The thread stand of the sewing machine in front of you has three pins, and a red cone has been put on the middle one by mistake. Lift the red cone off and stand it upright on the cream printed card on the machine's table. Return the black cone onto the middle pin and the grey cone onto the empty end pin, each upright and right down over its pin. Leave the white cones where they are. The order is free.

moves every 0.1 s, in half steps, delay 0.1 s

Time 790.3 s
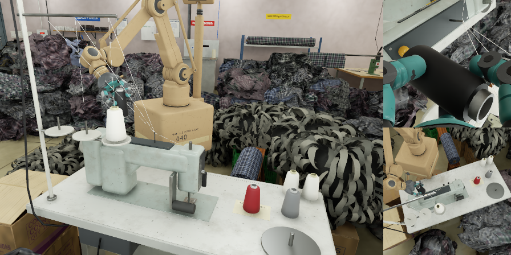C519 R425567530561574470519450416054t500464619i532519618m467519619e454471608

R410466432498508501500i495498499m508493496
R415466425498506501500i494498498m508493496
R424466424500506500500i494498498m508493496
R446474421500506500500i494498498m508493496
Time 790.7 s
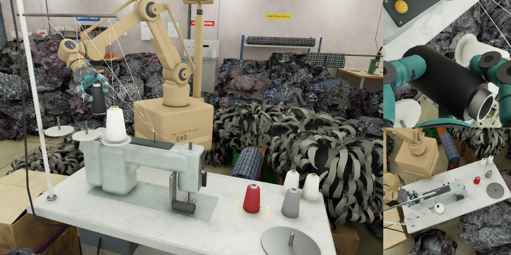C519 R406560517559574467515450415054t500464619i533519619m467519619e445477601

R473482418498506501500i495498498m508493496
R506490417498508501500i495498499m508493496
R527496421498508501500i495498499m508493496
R535502430498508501500i495498499m508493496
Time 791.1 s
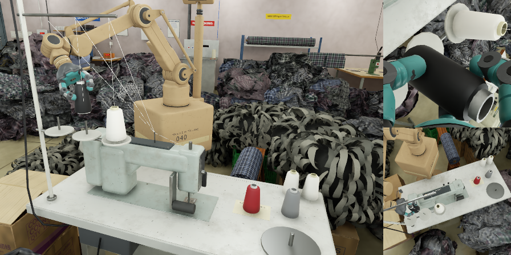C519 R399556501557574465511450414054t500464619i532519618m467519619e440484593

R531504445500508500500m508493496
R521502467i494498498m508493496
R508500488i495498498m508493496
Ri495498498m508493496
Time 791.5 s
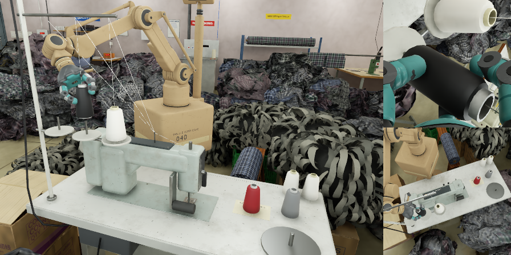C519 R405556490556574462507450414054t500464619i533519619m467519619e442485589

Ri495498499m508493496
R500502500498500501500i495498499m508493496
R500516500i495498499m508493496
R500530500i495498499m508493496
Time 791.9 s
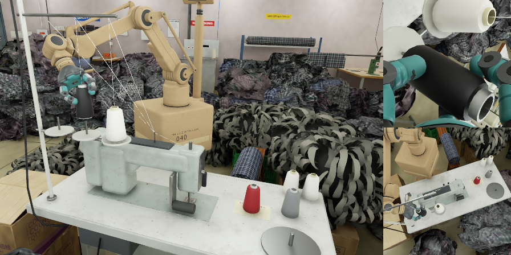C519 R405557489556574462507450414054t500464619i533519619m467519619e442485589

R500542500i495498499m508493496
R499546498i495498498m508493496
R500548500i495498498m508493496
R500546500i495498498m508493496
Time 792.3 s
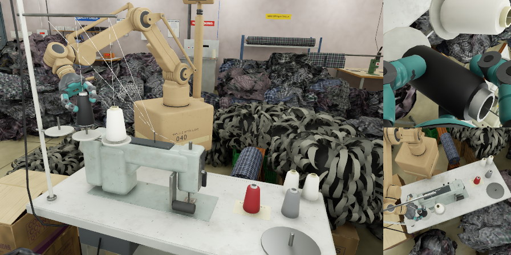C519 R405565489555574461507449414054t500464619i533519619m467519619e441488587

R500538500i495498499m508493496
R500526500i495499499m508493496
R501514502i495499499m508493496
Ri495498499m508493496
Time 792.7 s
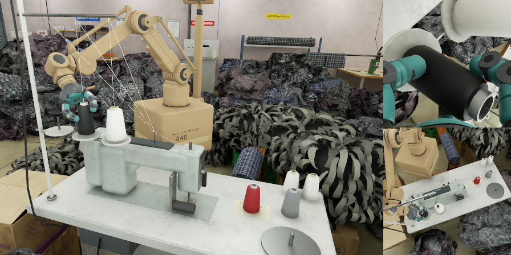C519 R405573489556574461507449414054t500464619i533519619m467519619e439491585

Ri495498499m507493497
Ri495499499m507493497
Rt500503499i496499499m505495498
R500500500t500501500i499500500m502498500
R500498500t500499500i501500500m500500499
Rm499500500
R500496500t500499500i501501500
R498484501t500499500m499500500
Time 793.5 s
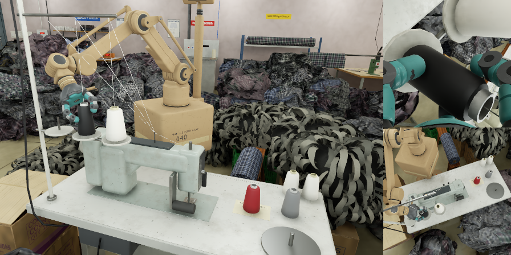C519 R405573489555574461507449414056t500463619i533519619m466520619e439491585

R493470505t500497500i503502500m498501500
R489462516500502500500t500492500i506503500m494503500
R486462528500504500500t500489500i509505500m491505500
R481478547501508502500t500487501i511506500m490506500
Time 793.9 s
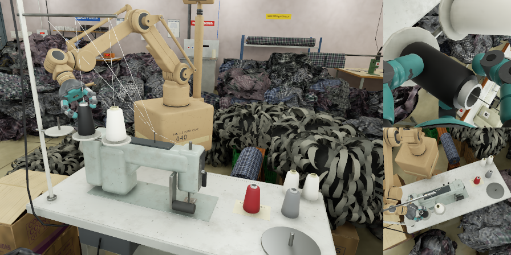C519 R404568490555574461507450414061t500460619i536521619m464521619e439489587

R479500568502512504500t500487501i511507500m489506500
R494514587502514504500t500487500i511507500m489507500
R517518599502512504500t500488500i511506500m489506500
R542516602503508501500
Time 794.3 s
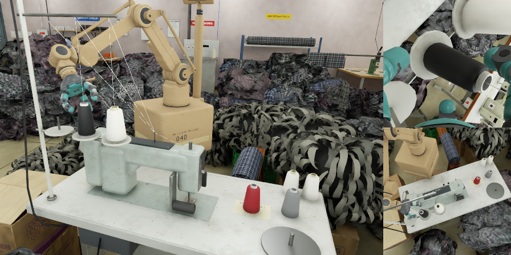C519 R401567503551575458501450413089t500445620i547527620m453527620e442482595

R559512596503506501500
R573510584504504500500
R585510576
R595510564502502499500
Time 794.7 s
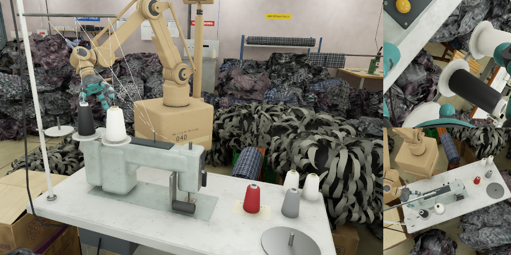C519 R412570523547576456497451413105t500437620i554531620m446531620e451473607

R602510550502502499500
R609510536502502499500
R612510523
R612508513
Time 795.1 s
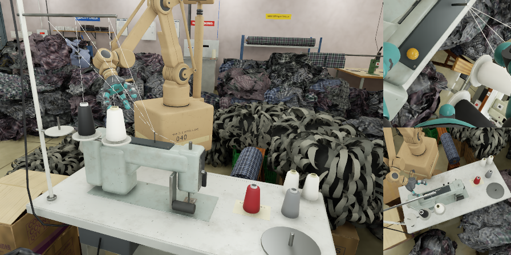C519 R432572534547577456495452412106t500437620i555532620m445531620e463467615

R613506504502500499500
R613506495
R615506489499500498500
R614506488
